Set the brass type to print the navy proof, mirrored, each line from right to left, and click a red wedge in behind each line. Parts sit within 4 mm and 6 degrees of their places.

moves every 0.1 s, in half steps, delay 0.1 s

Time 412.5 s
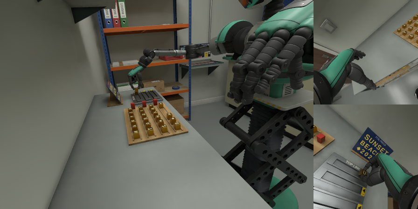C522 R462563481498600500403498475007t515531624i516560625m507545562r490542556l478542551e560521529 L546522312500600500598500520096t515512623i521394624m504394625r488393622l472396602e648500293

hold
hold
R500508500
R497516501
R498522499
R500522500
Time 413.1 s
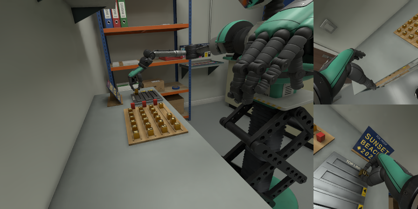C522 R462565481497600500403498475007t515531624i516560625m507545562r490542556l478542551e560521529 L546522312500600500598500520096t515512623i521394624m504394625r488393622l472396602e648500293

R501522503
R499520506
hold
hold
hold
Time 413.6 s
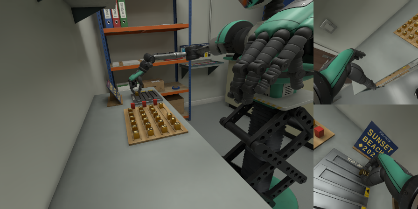C522 R462570481498600500403498475007t515531624i516560625m507545562r490542556l478542551e560523529 L546522312500600500598500520096t515512623i521394624m504394625r488393622l472396602e648500293

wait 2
R500500500t502508498i501492498
R500502500t500499500i500499500
Ri500501500
Rt500499500i500501500
R502500501t500498500i500502500
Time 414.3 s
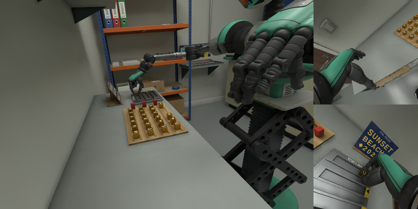C522 R462570481497600500403497475010t516529624i516562626m507545562r490542556l478542551e560523529 L546522311500600500598500520096t515512623i521394624m504394625r488393622l472396602e648500293

R502494501t500497500i500502500
R500476500t500496500i500504500
R500456496t500499500i500502500
R503448477i500503500m500499505r500500503l500499504
R505452453t499500500i499502499m500498507r500499503l500499503
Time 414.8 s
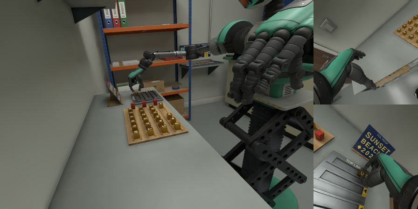C522 R462565481497600500403498475015t516526624i516566626m507545563r490542556l478541551e560522529 L546522312500600500598500520096t515512623i521394624m504394625r488393622l472396602e648500293

R509468423m499499508r500499507l501498505
R513484403i499501500m499500506l500500503
R514498392m500500502r500500503l500501503e460510461
R512500391m500500502r500500502l501500502
R514500392m500500502r500500502l501500502
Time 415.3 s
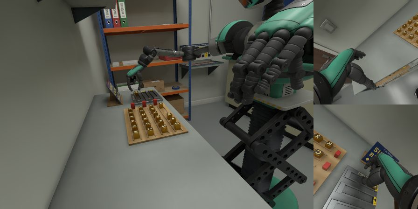C522 R465559459498600500403498475015t515526624i515568625m506543572r490541563l478541557e553523523 L546522311500600500598500520096t515512623i521394624m504394625r488393622l472396602e648500293

R515500390501498498500r500500502
R515500390m500500502r500500502l500499501
R514500392l500499501
R514502392e463506433
R514502392
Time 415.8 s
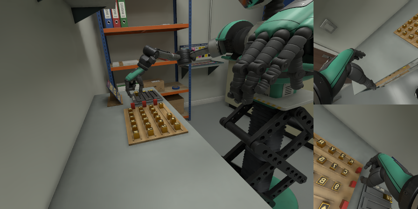C522 R468560431499600501403499474015t515526624i515568625m506543574r490541566l478539559e542527507 L546522311500600500598500520096t515512623i521394624m504394625r488393622l472396602e648500293

R514500392
R516500393498500499500l501500500
R514500392
R514500392e479494412
R514500392
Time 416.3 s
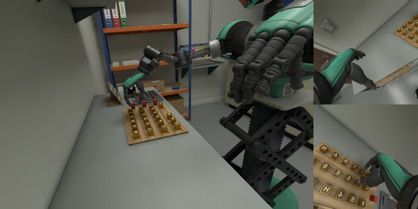C522 R472560403499600500403500474015t515526624i515568625m506543574r490541566l479539559e535528487 L546522312500600500598500520096t515512623i521394624m504394625r488393622l472396602e648500293

R514500392
R514500392
R515500395500498500500
R514502401
R512508413
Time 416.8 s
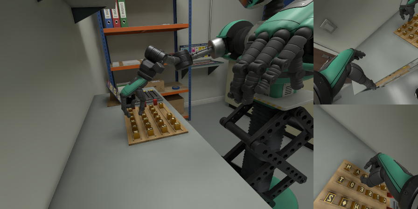C522 R475560376500600501404500474015t515526624i515568625m506543574r490541566l479539559e533526462 L546522311500600500598500520096t515512623i521394624m504394625r488393622l472396602e648499293

R508516443e510492447
R504522471
R500518491
hold
hold
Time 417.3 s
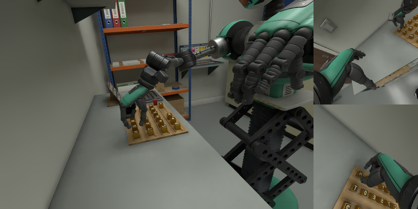C522 R477565365500600500404500474015t515526624i515568625m506543574r490541566l479539559e535525450 L546522312500600500598500520096t515512623i521394624m504394625r488393622l472396602e648500293

hold
R500514500
R499530502
R499538502
R499532502
R500520500
